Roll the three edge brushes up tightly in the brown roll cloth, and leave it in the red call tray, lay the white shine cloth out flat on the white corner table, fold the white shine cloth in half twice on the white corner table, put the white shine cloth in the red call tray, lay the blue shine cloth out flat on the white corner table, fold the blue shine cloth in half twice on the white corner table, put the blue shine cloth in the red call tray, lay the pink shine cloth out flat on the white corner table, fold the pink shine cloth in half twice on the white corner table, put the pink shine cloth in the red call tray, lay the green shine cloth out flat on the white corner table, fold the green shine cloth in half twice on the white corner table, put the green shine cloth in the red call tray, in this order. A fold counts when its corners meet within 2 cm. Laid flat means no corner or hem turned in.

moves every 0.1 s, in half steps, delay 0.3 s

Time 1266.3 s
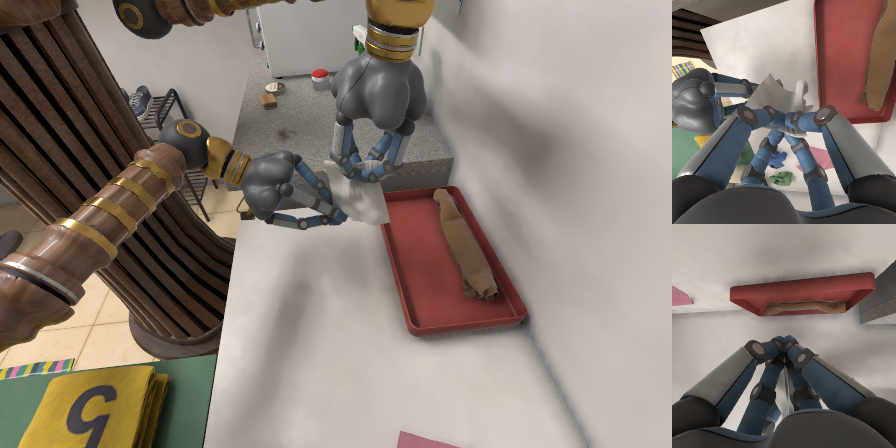C547 R497604352585553492543440567001t500491681i509501683m501512684r490499684e398564261 L509577350483599501575512564005t500513675i512503675m498488674r487498675e490525448

hold
hold
hold
hold
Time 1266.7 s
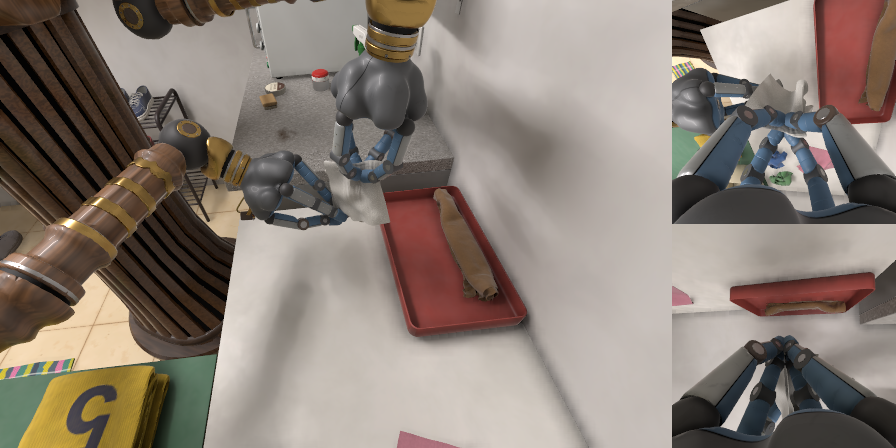C547 R497604352585553492543440567001t500491681i509501683m501512684r490499684e398564261 L509577350483599501575512564005t500513675i512503675m498488674r487498675e490525448

hold
R498498504
Re492532503
Re484558505
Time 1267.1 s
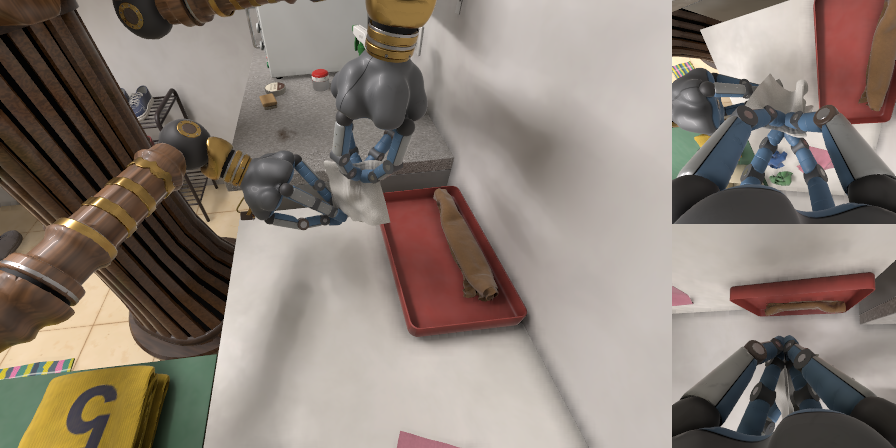C547 R497604352585553492543440567001t500491681i509501683m501512684r490499684e398564261 L509577350483599501575512564005t500513675i512503675m498488674r487498675e490525448

Re485562509
R498498502500500500500e485560511
R498498502e483560513
Re483560515
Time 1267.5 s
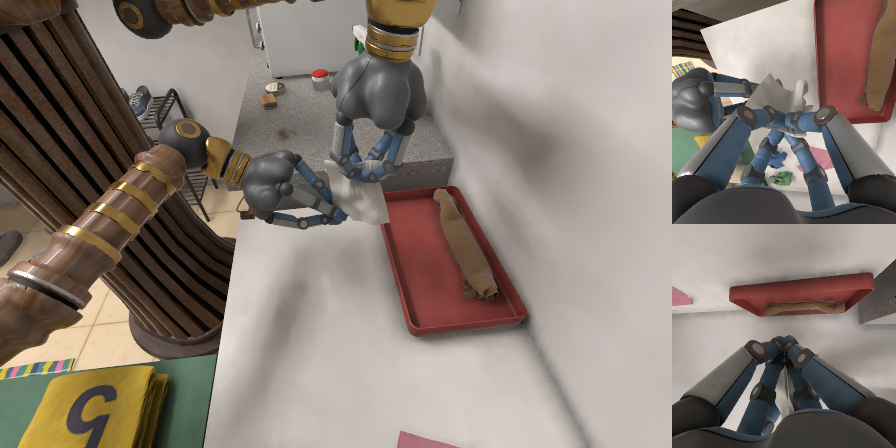C547 R497604352584553493544440567001t500491681i509501683m501511684r490499684e396574263 L509577350483599501575512564005t500513675i512503675m498488674r487498675e490525448

Re485556517
hold
hold
hold
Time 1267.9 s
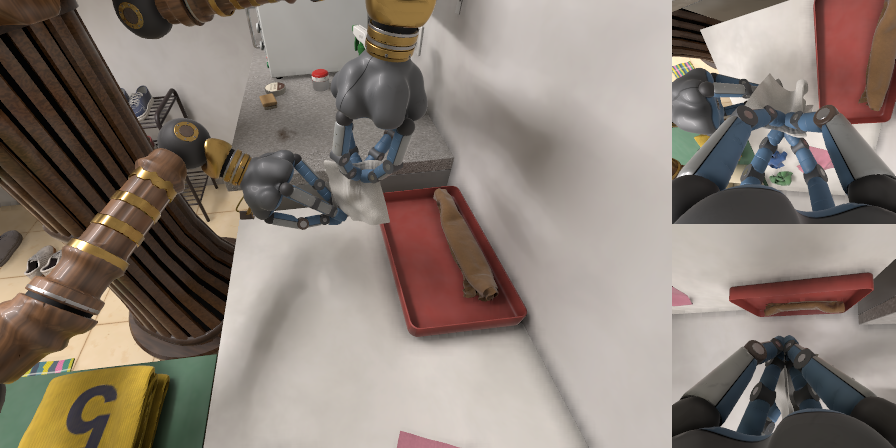C547 R497604352584553493544440567000t500491681i509501683m501511684r490499684e392586266 L509577350483599501575512564005t500513675i512503675m498488674r487498675e490525448

hold
hold
hold
hold
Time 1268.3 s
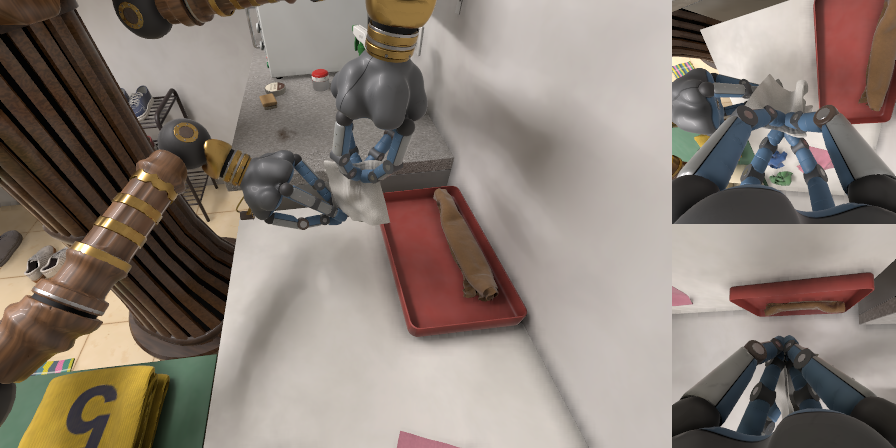C547 R497604352584553493543440567000t500491681i509501683m501511684r490499684e392587266 L509577350483599501575512564005t500513675i512503675m498488674r487498675e490525448

hold
hold
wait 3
R498494500500498502500 L498506504
R496488500502494504500 L498514506498500500500e502510502
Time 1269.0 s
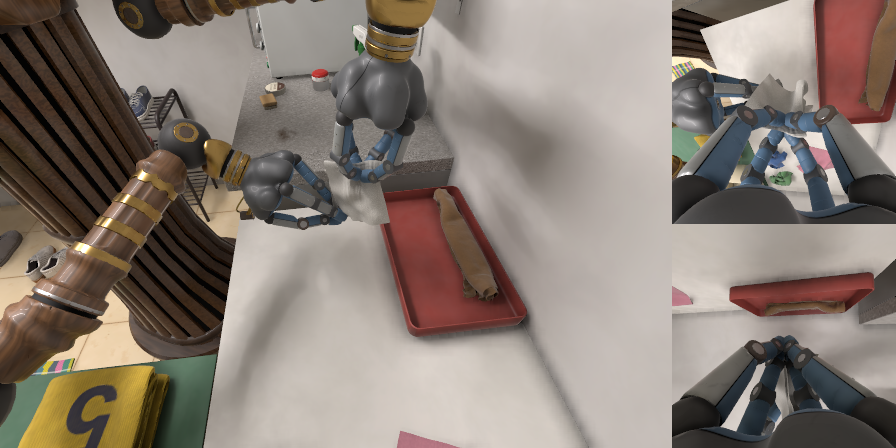C547 R497604352584553493543440567000t500491681i509501683m501511684r490499684e392587266 L509577350483599501575512564005t500513675i512503675m498488674r487498675e490525448

R496484498502492504500 L498522506496498500500e504512506
R496482496502492504500 L499528508496498500500e505520512
R494478496504490506500 L501530510496498502500e505522512
R494476494505488508500 L501526510494498502500
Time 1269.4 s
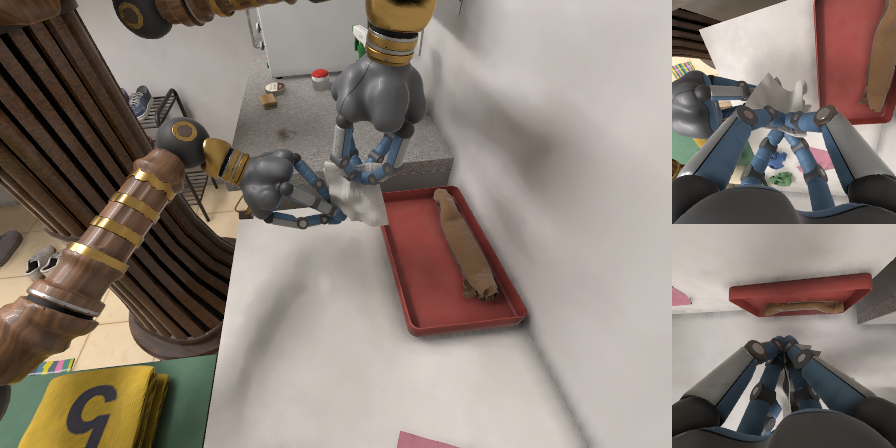C547 R497603352584555496543440568000t500491681i509501683m501511684r490499684e391585264 L510580350483599500575513565005t500513675i512503675m498488674r487498675e491526450

R494476494505486510500 L501522510494498500500
R492474497507486509500 L503520512494498500500
R492472495505486508500 L507520515492496503500
R494472494505486508500 L509520517490496503500
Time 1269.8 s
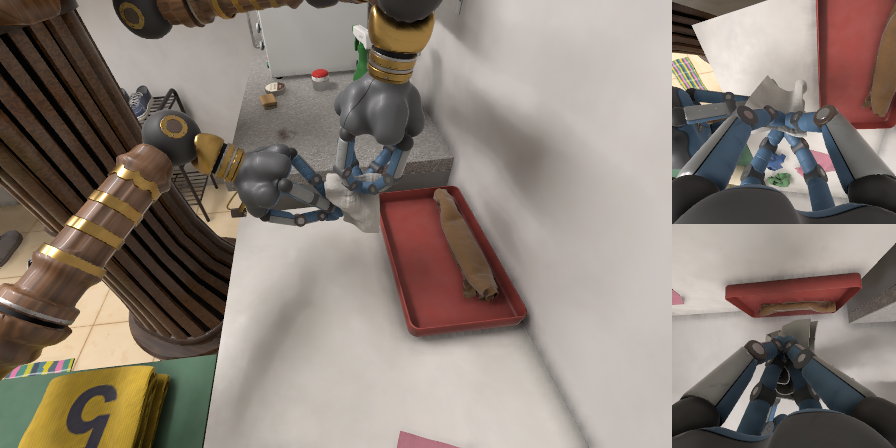C547 R496599350581559504540440569000t500491681i509501683m501511684r490499684e387579260 L510586352482598497574516565005t500513675i512503675m498488674r487498675e492530454

R494472494505486510500 L511520517490496503500
R494472494505486510500 L512520519490496503500
R494474496505486508500 L509516517490496503500
R494474496503488508500 L507514517490496503500
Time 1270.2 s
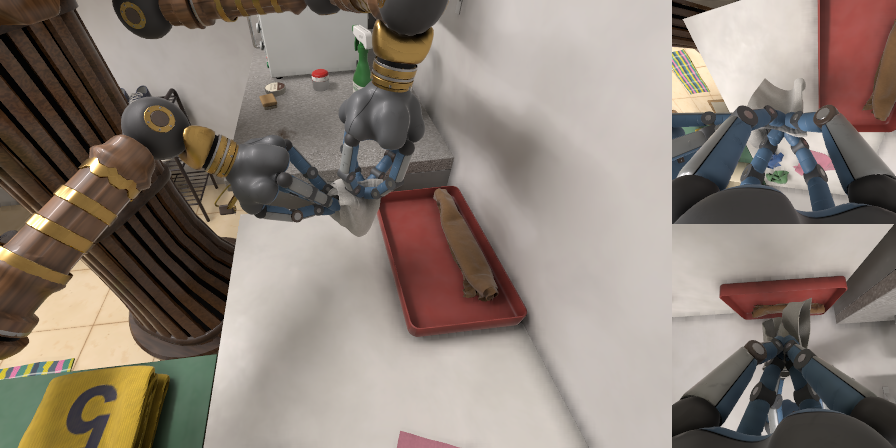C547 R494593349576564514537440571000t500491681i509501683m501511684r490499684e383572256 L512591354480598490572521566005t500513675i512503675m498488674r487498675e493536461

R494476496503490508500 L507510515
R494478498500490506500e497470492 L505508514496498500500t500488493i481497487
R496480498500490504500e500474496 L503508512t500495496i489497492m502511492r512503492e503504508
R496482500498492504500e502476496 L501506510t500508501i506497500m502494500r495503500
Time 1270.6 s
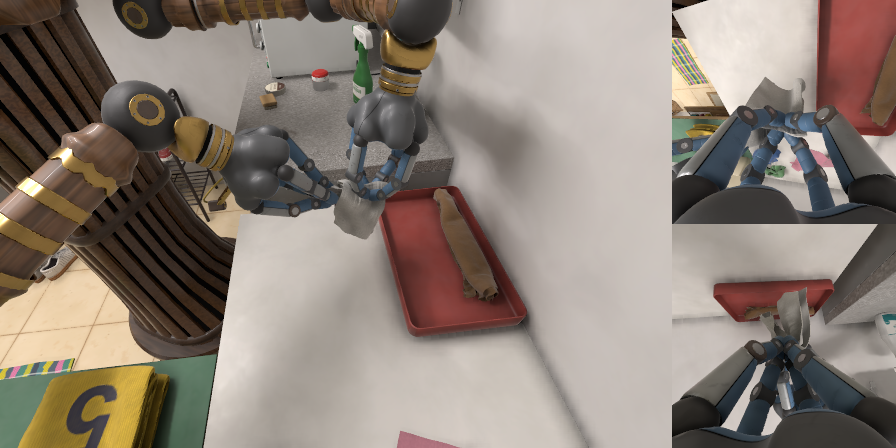C547 R493588348570568523534441573000t500491681i509501683m501511684r490499684e381565253 L514595357479596483570527567005t500513675i512503675m498488675r487498675e494540467

R494482500498492504500 L501504508t500517503i518496504m502482504r483503504
R494484500498492504500 L501506508t500517504i520496505m502480505r481502505
R496484498496492504500 L499504508t500512503m501482505r483501504
R496486500496492504500 L498502506t500504501i506500502m500493502r493500502
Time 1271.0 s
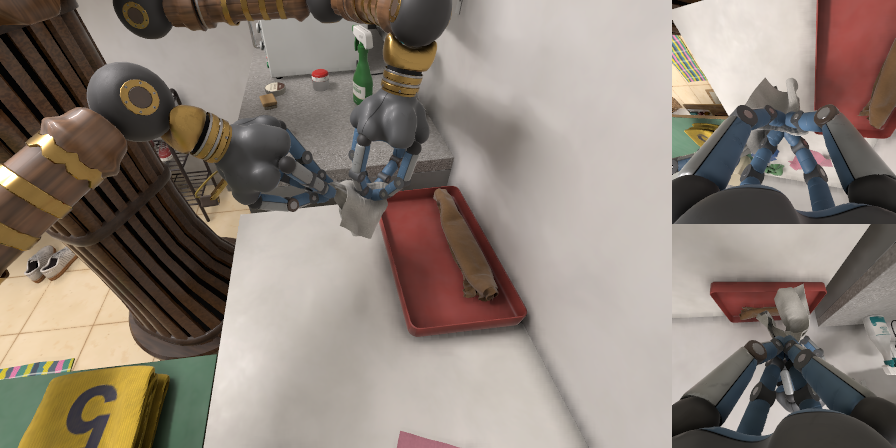C547 R492584348565571527532442575000t500491681i509501683m501512684r490499684e380559252 L515596359479596482569528567012t500517676i514502674m499486674r486498674e494541470

R496486502496492504500 L498502506i501500500m500499500r499500500
R498486502496492504500 L498502506t500499500m500502500
R498486500496492502500 L499502508
R496486500496492502500 L499500508
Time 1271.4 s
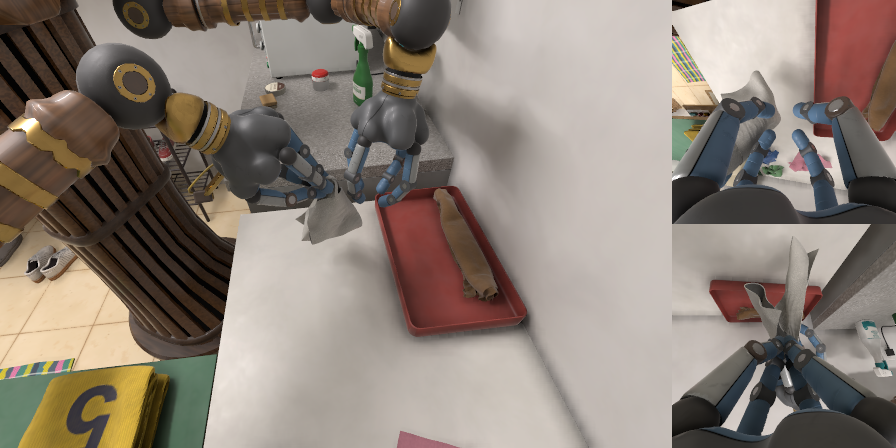C547 R491581347561573529529445578000t500491681i509501683m501512684r490499684e381555252 L515597360479596482569528567045t500532679i531500679m500467679r468500679e494542470

R496486500494492504500 L499500508
R496484502494492504500 L501498510
R498484502496492504500 L501498514
R496482502496492504500 L499496516496498502500
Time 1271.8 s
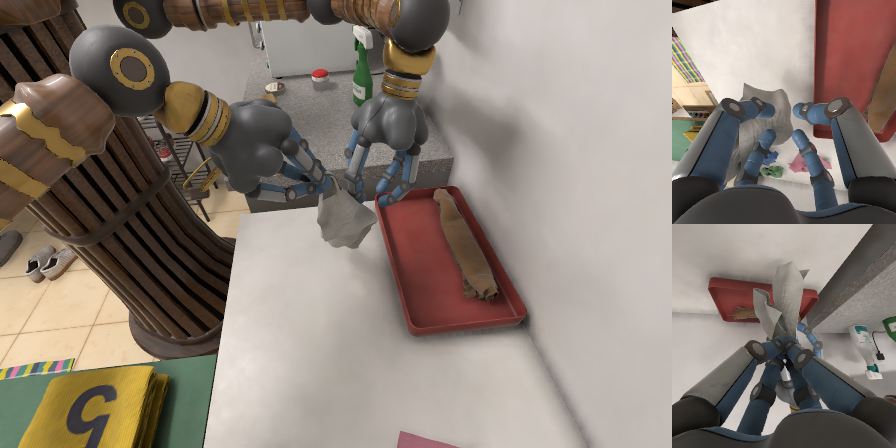C547 R490579347558576530525448582000t500491681i509501683m501512684r490499684e382551252 L515598361479596482569528567042t500531679i531500679m500469679r469500679e494542472

R496480500496492502500 L499492518494496502500
R498478500496492504500e510476503 L500488522492496505500
R496474502494490504500 L500488526492496505500
R496470502494490504500 L502488528490496505500
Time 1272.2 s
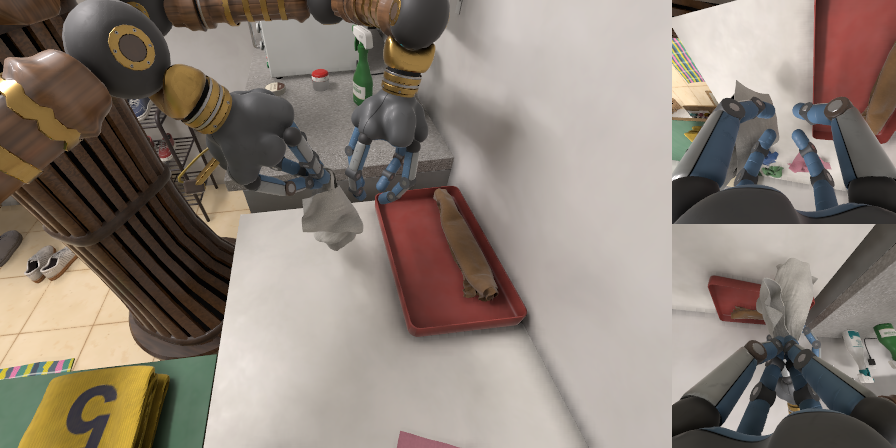C547 R490575347553579531522452585000t500491681i509501683m501512684r490499684e383547252 L516598364478596480568529567042t500531679i531500679m500469679r469500679e494543476

R498468502496490506500 L502488528491496507500
R496468502496490506500 L500486524491496507500e496512528
R498466500494490504500r542501473 L500488522491496507500e498508522
R496468500494490504500 L500490520492496505500
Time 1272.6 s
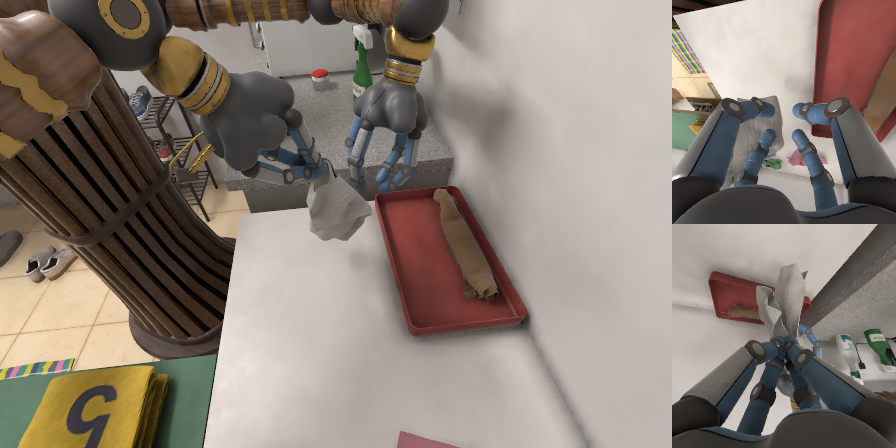C547 R489570346548582532517455588000t500491681i509501683m501512684r490499684e386541253 L516595369476593473565536567042t500531679i531500679m500469679r469500679e493546484

R496470500496492504500 L499494514494498504500
R496472500496492504500 L499494510
R498474500496492504500
R498478502498494502500
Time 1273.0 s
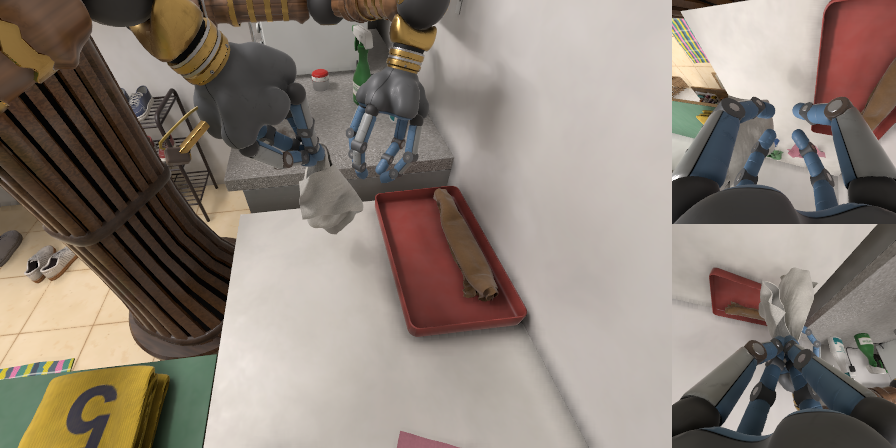C547 R489563346543584533512459590001t500491681i509501683m501512684r490499684e388535254 L516593373473590467561543567042t500531679i531500679m500469679r469500679e492548490

R498484502498496502500
R498490500e504486504
Re502492502
R496498502
